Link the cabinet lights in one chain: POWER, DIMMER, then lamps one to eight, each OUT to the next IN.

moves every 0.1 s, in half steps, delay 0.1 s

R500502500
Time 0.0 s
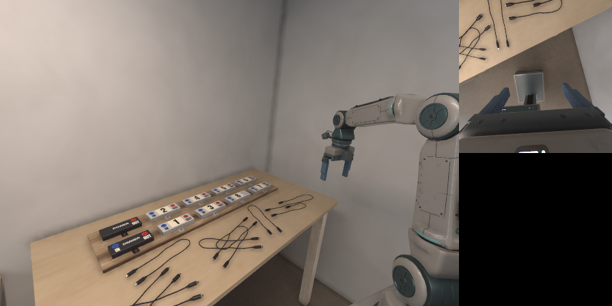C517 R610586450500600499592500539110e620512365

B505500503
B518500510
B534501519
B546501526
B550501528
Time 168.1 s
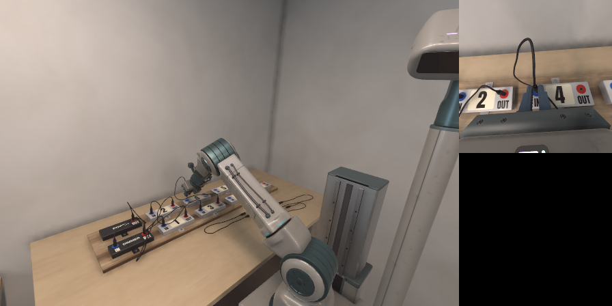C517 R450643512455577545571499571011e496554412

R500502500499462502500
R500504500500462500500
R500502500498464499500
R500502500500476500500
hold
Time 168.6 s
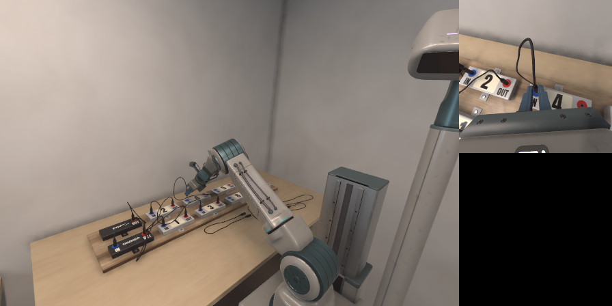C517 R450643512443577527543500591011e503557421

R501502498500500500500
hold
hold
R502502494
R501504488e493494490
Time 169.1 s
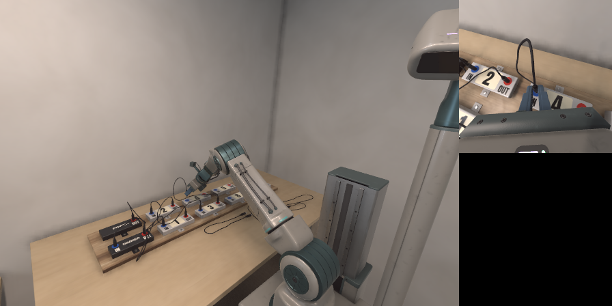C517 R450643512441577525539500592011e504558422

R500510487
R500516490
R501518496
R500516500
R499514504
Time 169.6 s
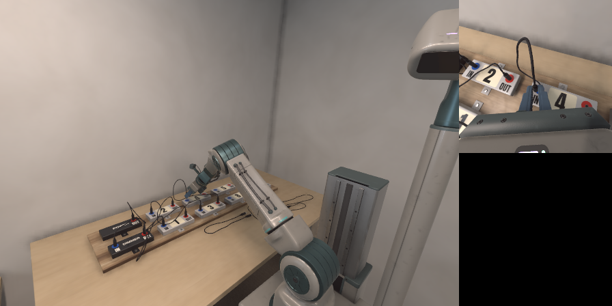C517 R450645510441577525539500592011e503557420

R500508513
R501504518
R502502521
R500502510
R501502496
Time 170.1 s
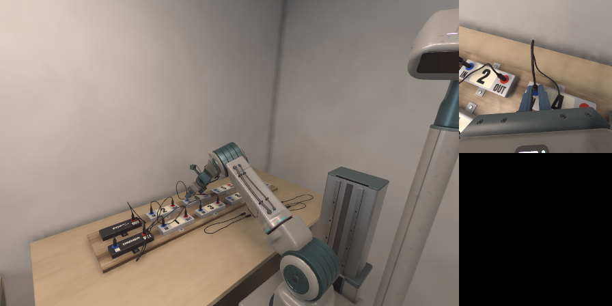C517 R450647513441577525539500592011e503561423

R498500489
R499500492
R500502497
hold
R500510500
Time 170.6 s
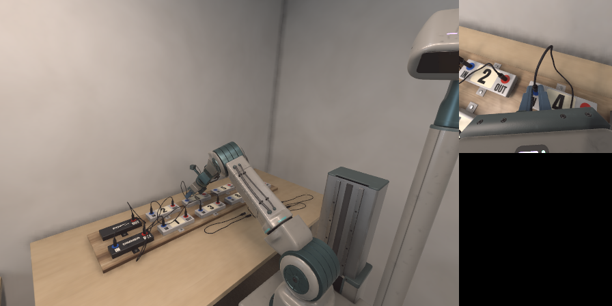C517 R450647512441577525539500592011e503560422

R500518500
R500526500
R501532498
R500536500
R500538500
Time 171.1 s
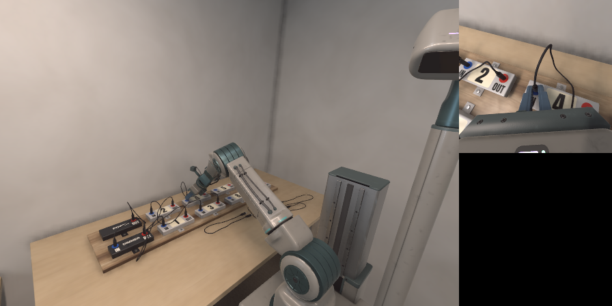C517 R450649512440576526539500592011e503561423

hold
R500528497
R500518497
R500508497
R501502498
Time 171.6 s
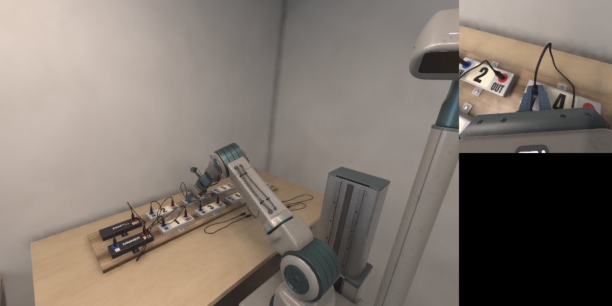C517 R450650512440576526539500592011e503561424

R501498498
hold
hold
R500498497500500500515
hold
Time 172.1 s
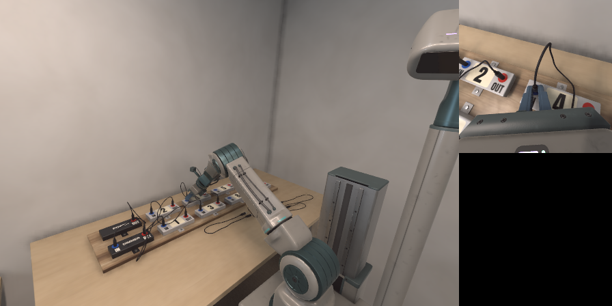C517 R450650512441577525539500592011e503561423

hold
hold
R506496499
R514486495
R523472490
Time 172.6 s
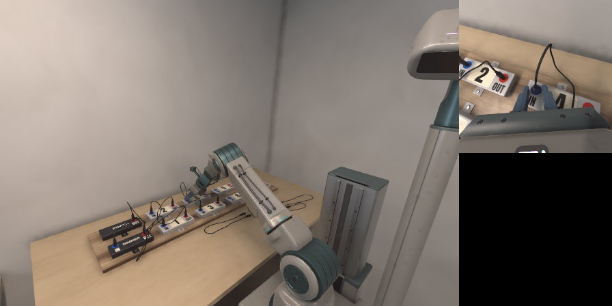C517 R450649512441577525539500592026e503560423

R530460487
R531452486
R530448487
R526444489
R519442492
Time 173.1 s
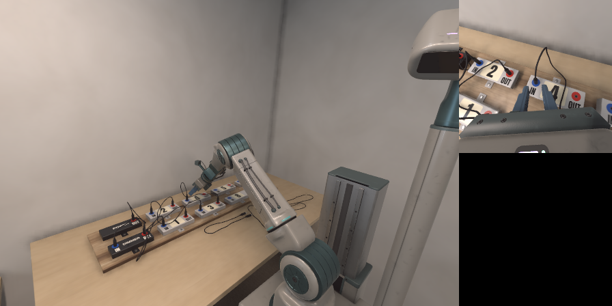C517 R457638509441577525539500592026e507551419

R512448494
R507466498
R503482500
R500494500
hold
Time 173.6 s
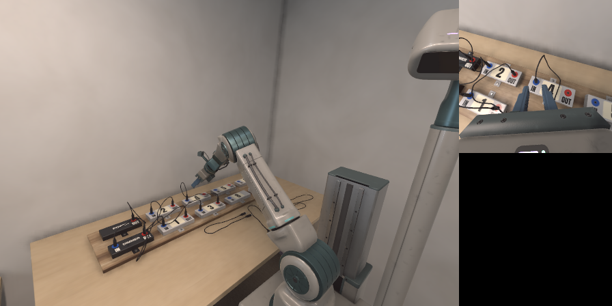C517 R461627508441577525539500592026e510545415

hold
hold
B498500500
B491500500
B481500500
B470500500
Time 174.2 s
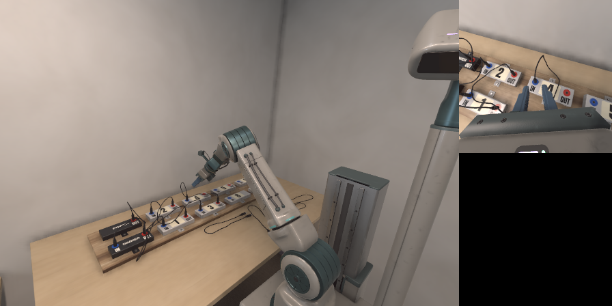C517 R462626509441577525539500592026e511544415

B461500500
B453500500
B446500500
B440500500
B435500500
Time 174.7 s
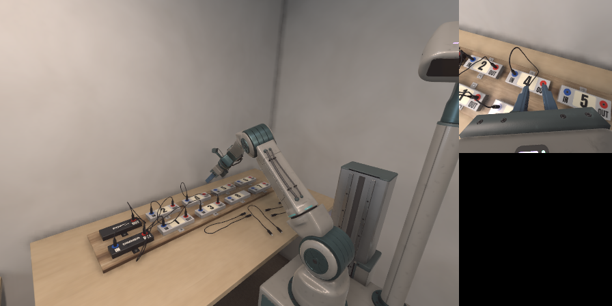C517 R480626524441577525539500592026e527544429

B431500500
B429500500
B429500501
B431500501
B433500501
